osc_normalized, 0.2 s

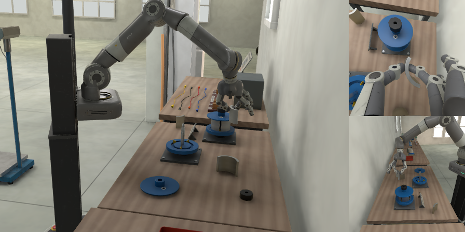R 663 -161 1035, 27 41 -87, 92 -39 10, 3, tips 0 -15 175, 30 95 176, 0 11 176, -30 95 176. Base. Camera -3 -1668 1508, 24 92 -31, 97 -24 4

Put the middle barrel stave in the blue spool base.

[-0.307, -0.024, 0.118, 0.000, -0.018, 0.030, 1.00, 0.000, 0.000, 0.000, 0.000, 0.000, 0.000, 0.000, 0.000, 0.000, 0.000, 0.000, 0.000, 0.000, 0.000, 0.000]
